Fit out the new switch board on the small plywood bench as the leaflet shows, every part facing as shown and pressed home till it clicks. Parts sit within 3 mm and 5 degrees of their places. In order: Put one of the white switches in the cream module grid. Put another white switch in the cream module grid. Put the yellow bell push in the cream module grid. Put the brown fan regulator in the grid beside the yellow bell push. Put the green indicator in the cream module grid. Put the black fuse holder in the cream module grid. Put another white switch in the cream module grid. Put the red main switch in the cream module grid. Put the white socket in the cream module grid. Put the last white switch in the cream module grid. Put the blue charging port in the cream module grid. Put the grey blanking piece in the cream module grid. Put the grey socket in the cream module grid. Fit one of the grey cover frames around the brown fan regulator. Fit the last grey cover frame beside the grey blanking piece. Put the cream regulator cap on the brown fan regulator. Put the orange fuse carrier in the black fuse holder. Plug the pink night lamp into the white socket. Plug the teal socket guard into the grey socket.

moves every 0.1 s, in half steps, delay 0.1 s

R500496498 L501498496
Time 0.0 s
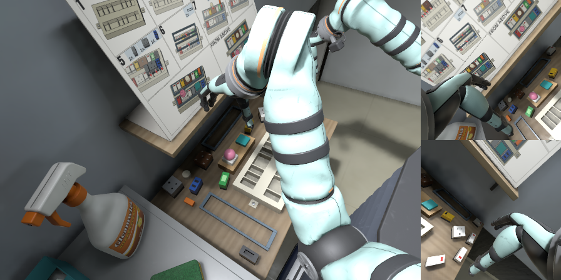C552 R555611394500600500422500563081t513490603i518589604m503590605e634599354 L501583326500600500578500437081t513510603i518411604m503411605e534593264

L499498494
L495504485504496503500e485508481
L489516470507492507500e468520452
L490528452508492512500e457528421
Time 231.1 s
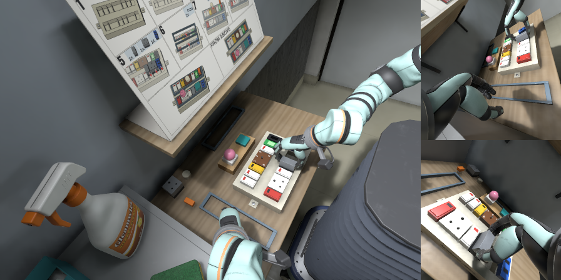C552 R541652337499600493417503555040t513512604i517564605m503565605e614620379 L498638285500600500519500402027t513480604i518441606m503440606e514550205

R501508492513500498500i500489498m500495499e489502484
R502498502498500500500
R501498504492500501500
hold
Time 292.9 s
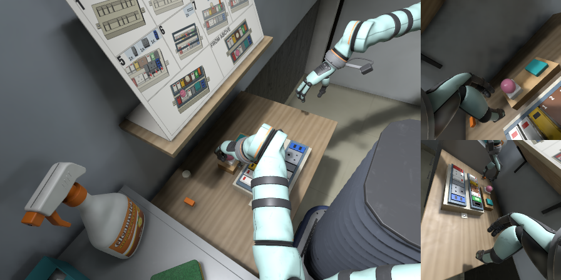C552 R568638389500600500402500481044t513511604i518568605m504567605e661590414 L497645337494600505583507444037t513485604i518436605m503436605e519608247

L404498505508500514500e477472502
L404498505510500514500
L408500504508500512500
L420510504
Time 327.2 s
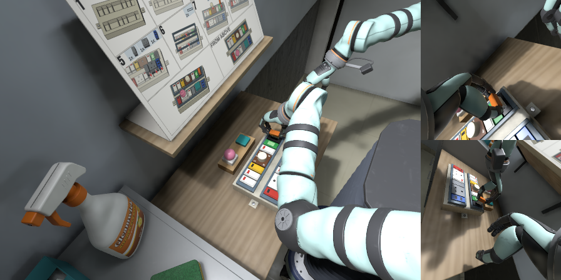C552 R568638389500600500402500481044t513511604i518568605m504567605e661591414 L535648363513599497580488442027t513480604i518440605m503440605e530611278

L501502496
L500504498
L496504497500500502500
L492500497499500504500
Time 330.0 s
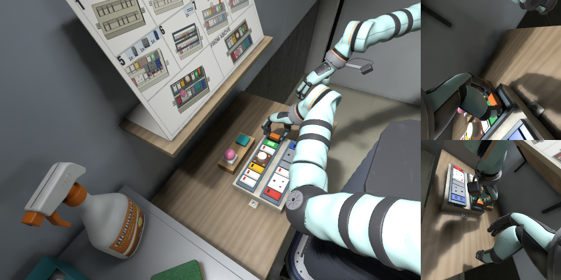C552 R568638389500600500402500481044t513511604i518568605m504567605e661591414 L536654364488598486582502443025t512479604i516441605m503441605e536612285

L499502496
hold
hold
L500498498
hold
hold
hold
L500496498
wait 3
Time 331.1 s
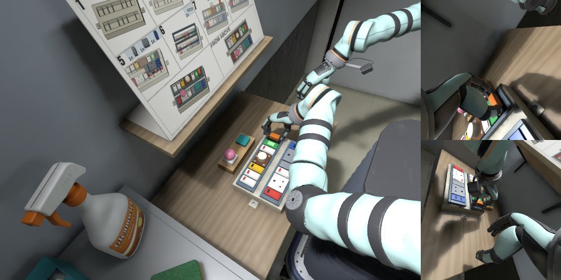C552 R568638389500600500402500481044t513511604i518568605m504567605e661591414 L536653364488598485582501443026t512479604i516441605m503441605e536612285

Lt503470487i500520493m500511496
Lt501491498i500506499m500503499
Lt500501500i500499500m500499500
Lt500501500i500499500m500499500
Lt500501500i500498500m500498500
Lt500501500i500498500m500498500
Lt500507500i500494500m500494500
Lt501512500i500489500m500489500
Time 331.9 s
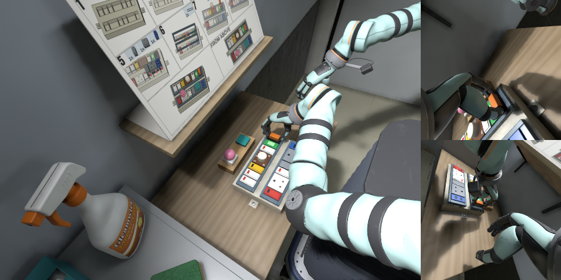C552 R568638389500600500402500481044t513511604i518568605m504567605e661591414 L536653364488598485582501443032t512482605i517438605m503438605e536612286

Lt501510500i501491500m501491500
Lt500505500i501496500m501496500
hold
hold
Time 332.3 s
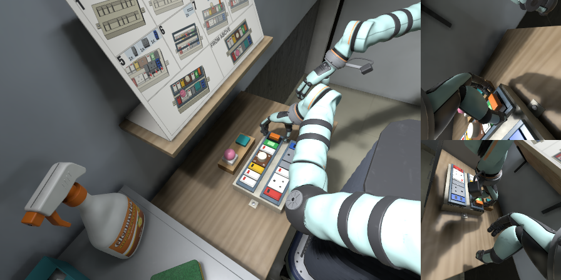C552 R568638389500600500402500481044t513511604i518568605m504567605e661591414 L536653364488598485582501443052t513493605i517428605m504429605e536612286

L501496496
L501484496
L497470495
L485460491502500500500
L470458487504500499500
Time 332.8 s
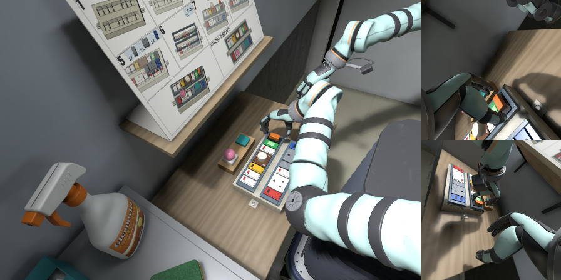C552 R568638389500600500402500481044t513511604i518568605m504567605e661591414 L536649363488598486582501443052t512493605i518429605m504429605e536612285

L445470476507500495500
L424484468507500493500e443482453
L417494465507500493500e440476449
L417496465509498494500e447476446
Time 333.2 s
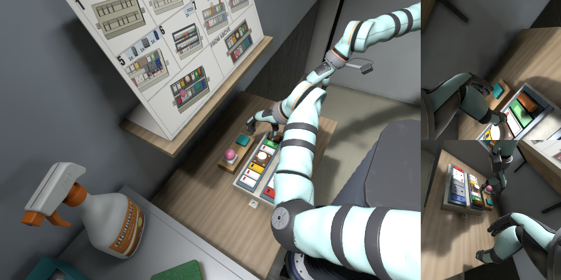C552 R568638389500600500402500481044t513511604i518568605m504567605e661591414 L523644358492599490582501443052t512493605i518429605m504429605e528610278

L417496465509498494500
L419498465509500494500
L428506469509500494500
L443514476507500495500
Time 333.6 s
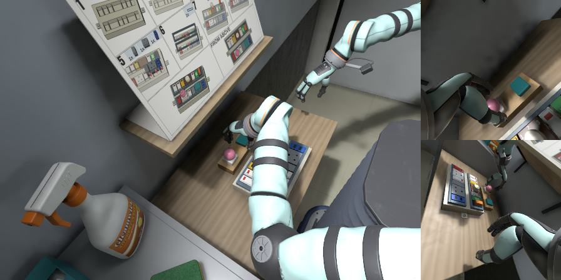C552 R568638389500600500402500481044t513511604i518568605m504567605e661591414 L504645351497600497583501444052t512493605i518429605m504429605e518605266

L464524484
L483530491502500498500
L495522495
L500512498
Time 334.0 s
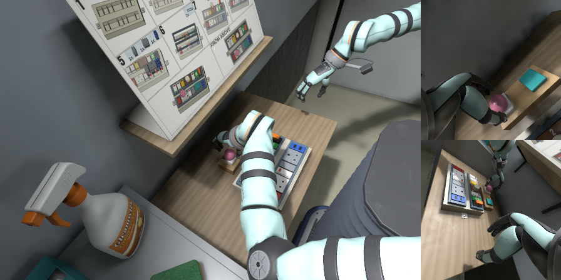C552 R568638389500600500402500481044t513511604i518568605m504567605e661591414 L498651349500600500583500444052t512493605i518429605m504429605e516604260

hold
hold
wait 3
L500506498
L501514496
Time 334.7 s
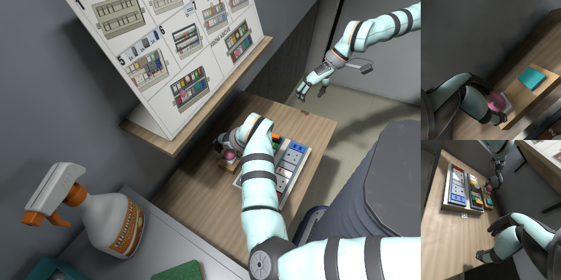C552 R568638389500600500402500481044t513511604i518568605m504567605e661591414 L498652349500600500583500444052t512493605i518429605m504429605e516605260

L503518496
L502518498
L500516498
L500512498
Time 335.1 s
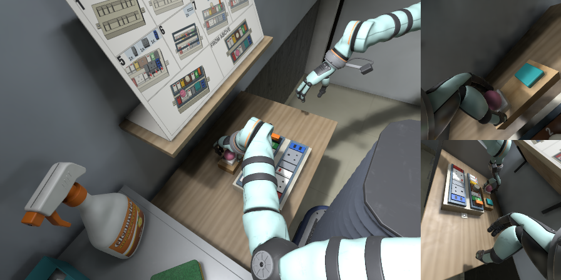C552 R568638389500600500402500481044t513511604i518568605m504567605e661591414 L498656349500600500583500444052t512493605i518429605m504429605e517606260

hold
hold
hold
Lt500495500i500505500m500505500
hold
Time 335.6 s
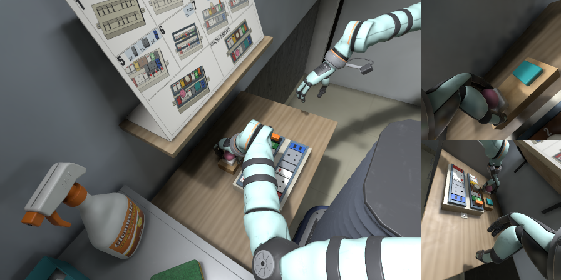C552 R568638389500600500402500481044t513511604i518568605m504567605e661591414 L498658349500600500583500444052t512493605i518429605m504429605e518606261

Lt500495500i500505500m500505500
Lt500496500i500505500m500505500
Lt500496500i500505500m500505500
Lt500501500i500505500m500505500
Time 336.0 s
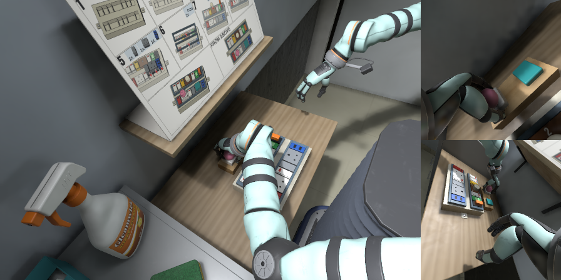C552 R568638389500600500402500481044t513511604i518568605m504567605e661591414 L498658349500600500583500444041t513488605i517435605m504435606e518606261

Lt501493499i500504499m500502499
Lt501484497i500507498m500503498
Lt502477495i500511498m500505498
hold
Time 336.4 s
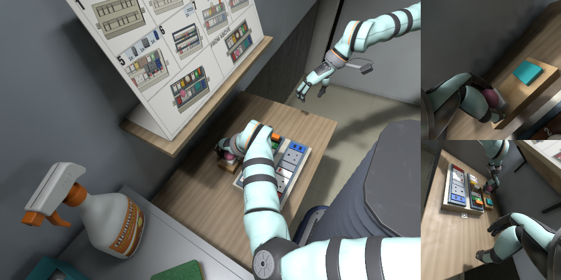C552 R568638389500600500402500481044t513511604i518568605m504567605e661591414 L498658349500600500583500444038t513487604i518437605m504437605e518606261

Lt501479495i500514497m500508498
hold
Lt501480496i499514497
hold
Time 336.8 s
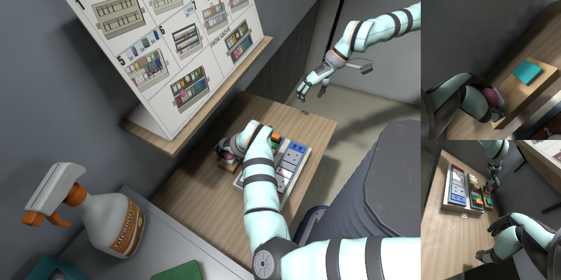C552 R568638389500600500402500481044t513511604i518568605m504567605e661591414 L498658349500600500583500444037t513486604i518437605m504436605e518606261

hold
L502484498
L502468498e490488500
L503452496e486484498
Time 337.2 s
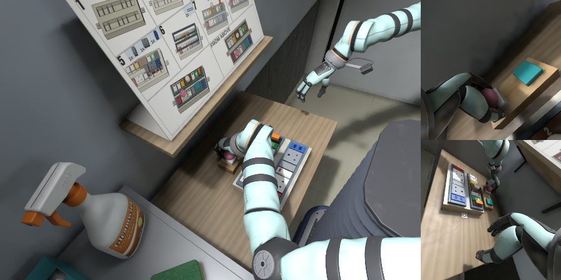C552 R568638389500600500402500481044t513511604i518568605m504567605e661591414 L498657349500600500583500444037t513486604i517437605m504437605e518606260

L510444492e489486494
L531452473e496498479
L554466457e506512465
L566482447e515522460
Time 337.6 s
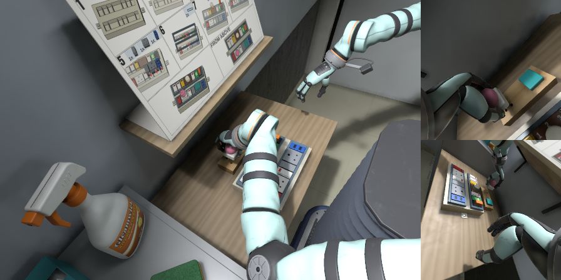C552 R568638389500600500402500481044t513511604i518568605m504567605e661590414 L501647346499600500583501444037t513486604i517437605m504437605e515604258

L571494443500498498500e521524459
L573498444e525526460
L572500446e527526462
L568500449
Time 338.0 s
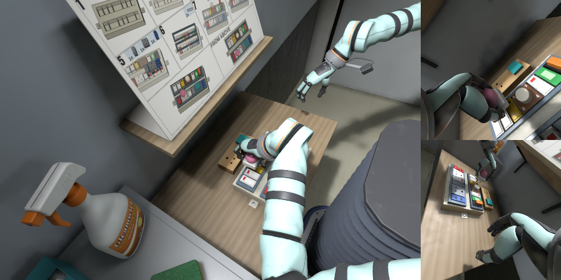C552 R568638389500600500402500481044t513511604i518568605m504567605e661590414 L516644335500600501583501444037t513486604i517437605m504437605e520609248

L559500455
L547500464
L537500472
L524498480
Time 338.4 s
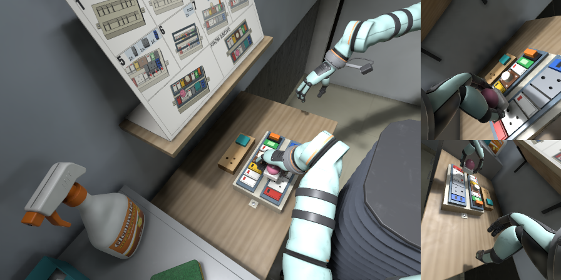C552 R568638389500600500402500481044t513511604i518568605m504567605e661591414 L528645325500600501583501444037t513486604i517437605m504437605e526614241

L514498488
L507504495
L502508498
hold
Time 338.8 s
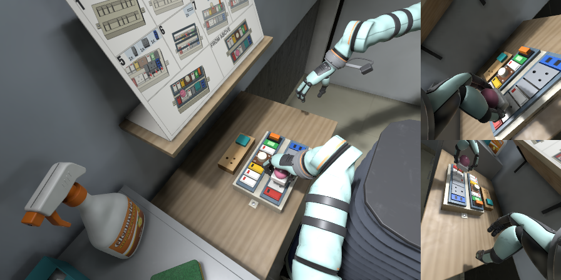C552 R568638389500600500402500481044t513511604i518568605m504567605e661591414 L532645323500600501583500444037t513486604i517437605m504437605e529616239

hold
hold
hold
L500498498
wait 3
L500500498
L500502498
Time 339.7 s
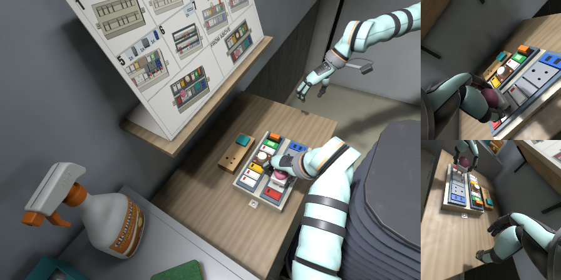C552 R568638389500600500402500481044t513511604i518568605m504567605e661591414 L532646323500600500583500444037t513486604i517437605m504437605e529616239

L500502498
L500502498500502500500
L500502498e490492498
L500504498
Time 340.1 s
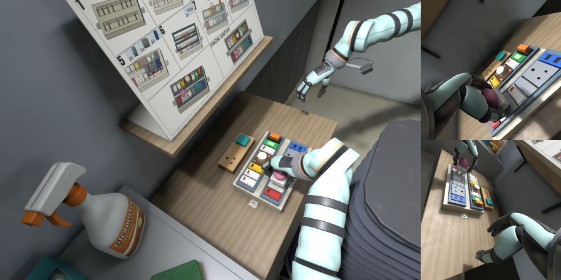C552 R568638389500600500402500481044t513511604i518568605m504567605e661591414 L532647323500600500583500444037t513486604i517437605m504437605e528616239

L500504498
L500504498
L500504498
L500502498
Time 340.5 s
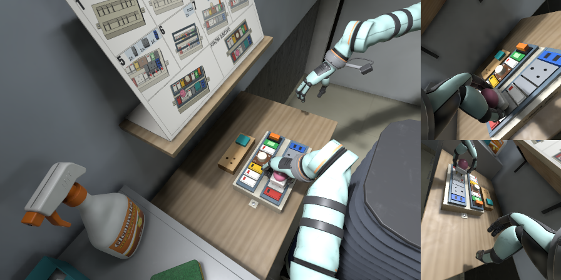C552 R568638389500600500402500481044t513511604i518568605m504567605e661591414 L532649323500600500583500444037t513486604i517437605m504437605e527615239

L500500498
hold
hold
L502502498t503468490i500521494m500511497
L502506498t505458483i500527491m500515496
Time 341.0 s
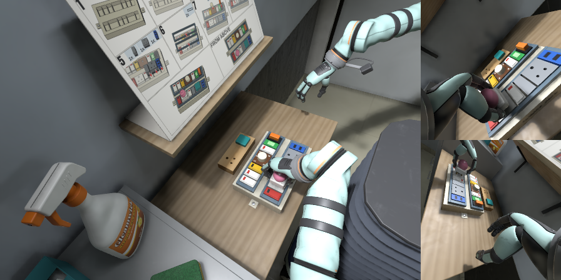C552 R568638389500600500402500481044t513511604i518568605m504567605e661591414 L532649323500600500583500444037t513486604i517437605m504437605e527615239

L500508498t505458482i499528490
L500510498t505457481i498529489m500516495
L500512498m500517495
L500512498
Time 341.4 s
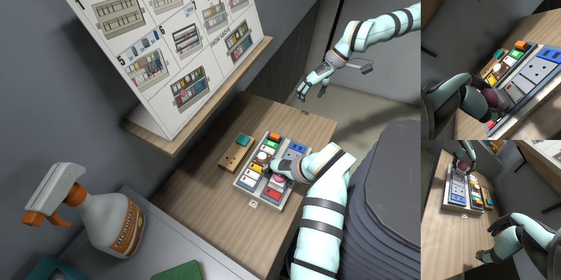C552 R568638389500600500402500481044t513511604i518568605m504567605e661591414 L532651323500600500583500444035t512485604i515437605m503437605e528615238

L500514498
L501516496
L499518496
L499518496
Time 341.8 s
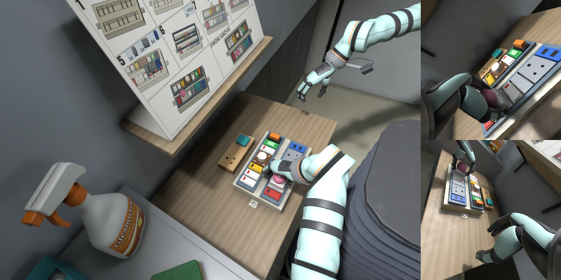C552 R568638389500600500402500481044t513511604i518568605m504567605e661591414 L532653323500600501582500443035t511485604i514437605m502437605e528615238

L501516496
hold
L499514496
L499508496
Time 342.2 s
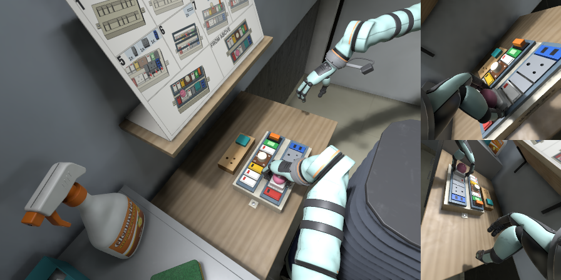C552 R568638389500600500402500481044t513511604i518568605m504567605e661591414 L532653323500600501582501443035t511485604i514438605m502437605e528615238

L499504496
L501504496
L501504496
hold
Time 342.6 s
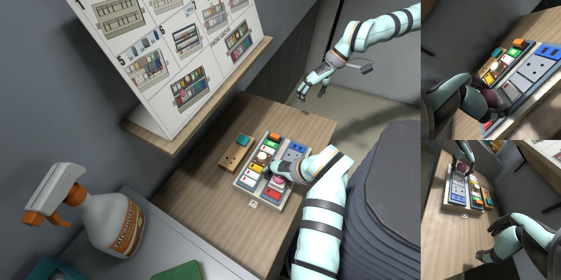C552 R568638389500600500402500481044t513511604i518568605m504567605e661591414 L532653323500600500582500443035t511485604i514438605m502437605e528615238

hold
L499502496t504470491i502519495m501511497
Lt501493499i501505499m500503499
L501500496t500501500i500499500m500499500
Lt500501500i499499500m500499500
L501498496t500501500i499498500m500498500
L501494496t500502500i499498500m500498500
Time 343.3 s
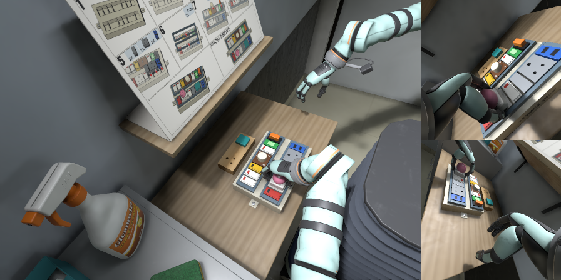C552 R568638389500600500402500481044t513511604i518568605m504567605e661591414 L532653323500600500582500443040t511488604i514436605m502436605e528615238

L502482498t500507499i500493500m500493500e493494503
L502468500t501506500i502491500m501493500e492496509
L501450504t501503500i503495500m501497500
L496440511500502500500t501499500i503500500
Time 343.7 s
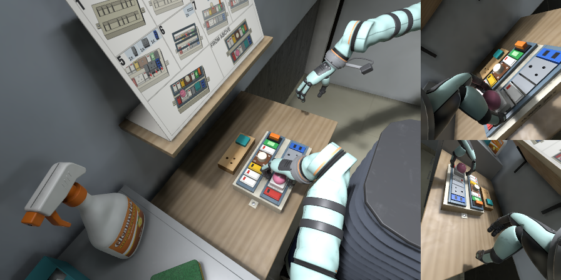C552 R568638389500600500402500481044t513511604i518568605m504567605e661590414 L532650323500600500583500444051t512493604i514429605m502430605e527615239

L481450537i502503500
L466468567500500500500e480488570
L459482582e476480577
L456492586e479478575
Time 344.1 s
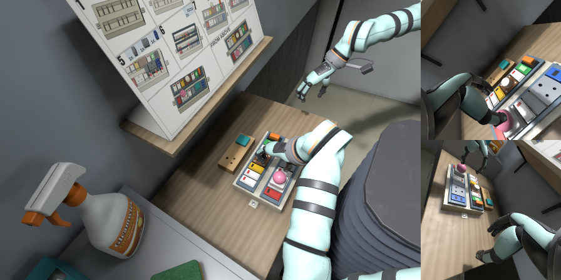C552 R568638389500600500402500481044t513511604i518568605m504567605e661591414 L528640332500600500582500443050t512492604i517430605m503429605e525614249

L456496586e481474576
L456496586e485472575
L456496586e489468575
L457502582e493466572
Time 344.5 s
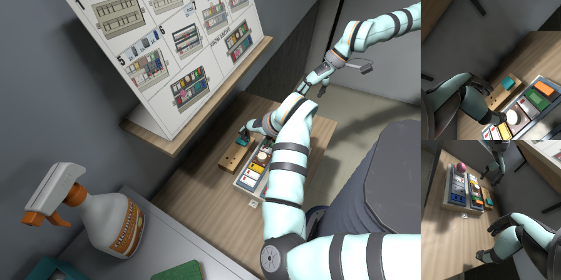C552 R568638389500600500402500481044t513511604i518568605m504567605e661591414 L518639351501600499582499443050t512492604i517430605m503429605e521609265

L467524563e501476553
L479544541e506490534
L489548518
L495542503
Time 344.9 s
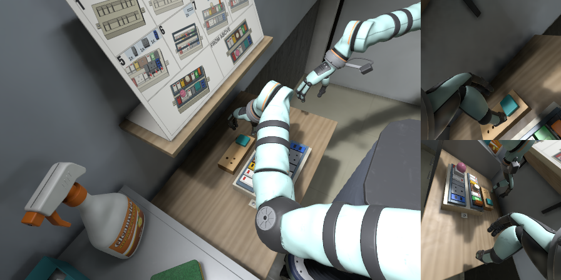C552 R568638389500600500402500481044t513511604i518568605m504567605e661590414 L510645366501600499582499443050t513492604i517430605m503430605e521604278

L501530496
L501516496
L500506498
L500500498500498500500
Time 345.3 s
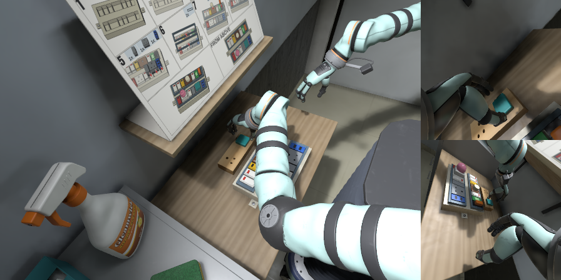C552 R568638389500600500402500481044t513511604i518568605m504567605e661591414 L510652366500600500582500443050t513492604i517430605m503429605e522605278

hold
hold
hold
L501504496
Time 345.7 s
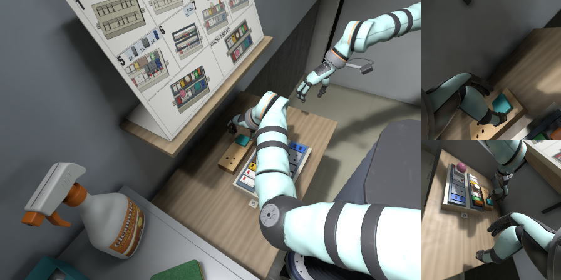C552 R568638389500600500402500481044t513511604i518568605m504567605e661591414 L510652367500600500583500444050t513492604i517430605m503429605e523605278

L501514496
L500518498
L500518498
L501516496500500502500
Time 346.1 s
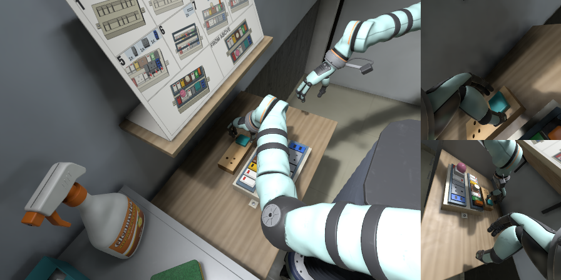C552 R568638389500600500402500481044t513511604i518568605m504567605e661591414 L510656366500600500583500444050t513492604i517430605m503429605e523606278

L501510496
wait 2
L500498498
hold
Lt500496501i501503501m500503500
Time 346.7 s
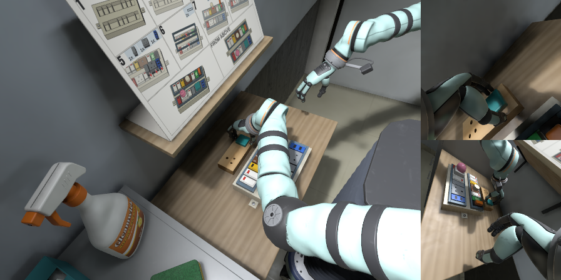C552 R568638389500600500402500481044t513511604i518568605m504567605e661591414 L510658366500600500583500444050t513492604i517430605m503429605e524607278

Lt500494501i501505501m500505500
Li500505500m500505500
Lt500496500i500505500m500505500
Lt500496500i500506500m500505500
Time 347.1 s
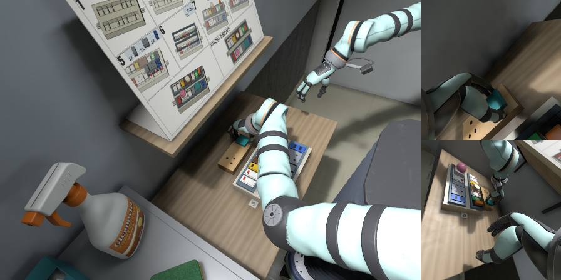C552 R568638389500600500402500481044t513511604i518568605m504567605e661591414 L510658366500600500583500444040t513487605i518435605m503434605e524607278

Lt500499500m500505500
Lt500497499i500502499m500501499
Lt501488498i500506499m500502499
Lt502480496i499510498m500504499
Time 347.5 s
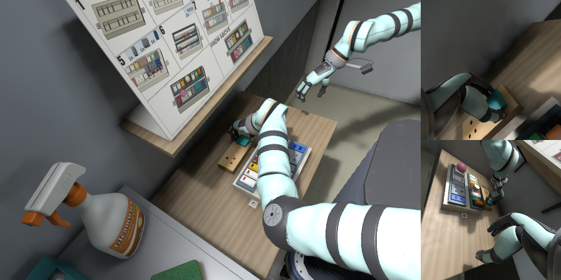C552 R568638389500600500402500481044t513511604i518568605m504567605e661591414 L510658366500600500583500444037t513487605i518438605m503437605e524607278

Lt502479495i499513497m500506498
Lt501479495i499515496m500508498
hold
hold
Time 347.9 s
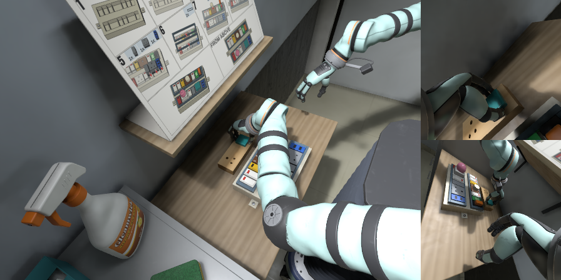C552 R568638389500600500402500481044t513511604i518568605m504567605e661591414 L510658366500600500583500444035t513485604i517438605m503437605e524607278

L500484498
L500468498
L503454496e486488498
L510446492
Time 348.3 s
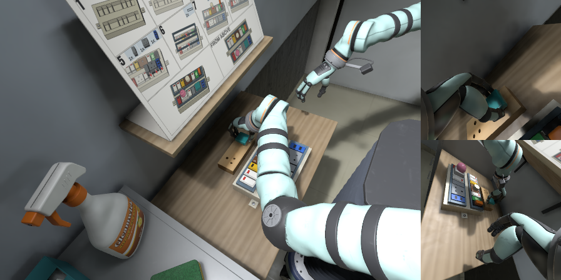C552 R568638389500600500402500481044t513511604i518568605m504567605e661591414 L510654366500600500583500444035t513485604i517438605m503438605e524606278

L532452477
L559464464
L573480456
L575494452e525534472
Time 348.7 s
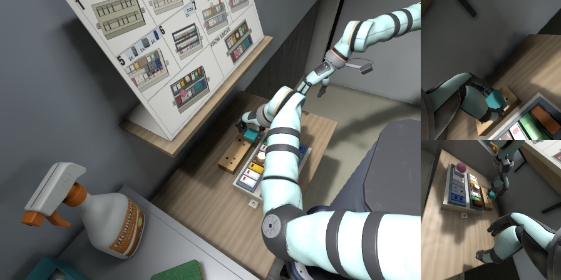C552 R568638389500600500402500481044t513511604i518568605m504567605e661591414 L519645361500600500583501444034t513485604i517438605m503438605e523608275

L578500451e529534473
L577500453e537536476
L572500458e540534479
L563498462e540530481
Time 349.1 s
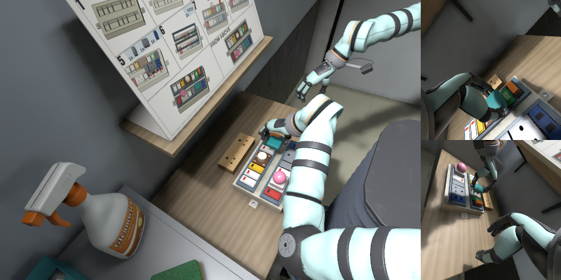C552 R568638389500600500402500481044t513511604i518568605m504567605e661591414 L535645351499600501583501444034t513485604i517438605m503438605e530616268

L552498469e533524485
L539500474
L525500484
L514498490
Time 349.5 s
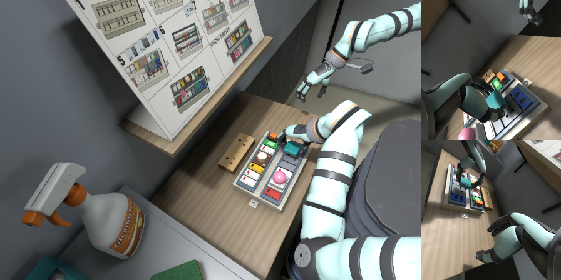C552 R568638389500600500402500481044t513511604i518568605m504567605e661591414 L546645345500600500583500444034t513485604i517438605m503438605e538621265

L505502495
L503506496
L501504496
hold
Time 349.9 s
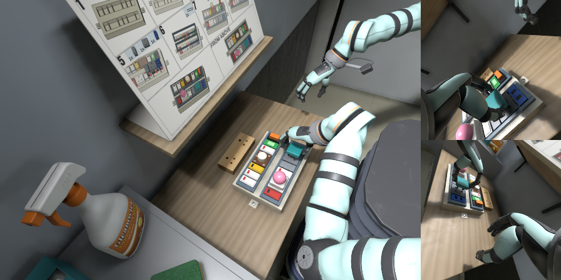C552 R568638389500600500402500481044t513511604i518568605m504567605e661591414 L547646345500600500583500444034t513485604i517438605m503438605e539622264

L500498498
L500498498
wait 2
L500498498
L500500498
L500502498
L500502500
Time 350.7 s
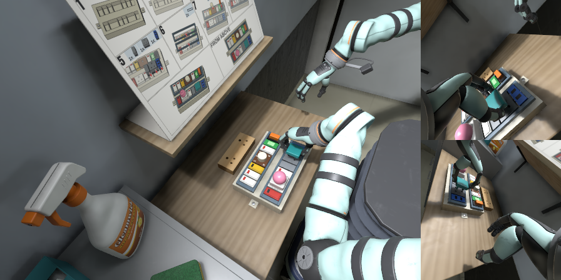C552 R568638389500600500402500481044t513511604i518568605m504567605e661591414 L547647345500600500583500444034t513485604i517438605m503438605e539622264

L502502500
L502502498
L501504496
L501504496
